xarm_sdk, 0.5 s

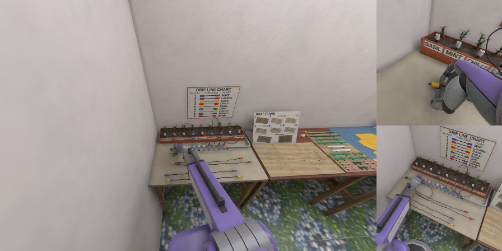R 720 122 25, 6 40 -92, 99 -13 0, 9, tips 17 28 104, 18 68 106, 6 36 86, -8 31 78, -18 32 71. Base. Camera 39 152 893, 74 -17 -64, -23 -97 0
arm.set_servo_cartesian([720.0, 122.0, 24.5, 179.9, -23.6, 82.3])
arm.set_gripper_position(86)
arm.move_thumb(17.3, 27.7, 104.0)
arm.move_index(17.6, 68.0, 105.6)
arm.move_middle(6.4, 36.2, 86.4)
arm.move_ring(-8.2, 31.0, 78.2)
arm.move_little(-18.3, 32.0, 70.6)
base.move(0.0, 0.0, 0.0)

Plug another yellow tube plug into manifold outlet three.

arm.set_servo_cartesian([732.7, 126.4, -3.2, 180.2, -20.2, 98.7])
arm.set_gripper_position(87)
arm.move_thumb(17.1, 27.2, 103.8)
arm.move_index(17.6, 67.7, 105.6)
arm.move_middle(6.2, 35.9, 86.1)
arm.move_ring(-8.3, 31.3, 77.5)
arm.move_little(-17.9, 32.1, 71.1)
base.move(0.1, 0.1, 0.0)
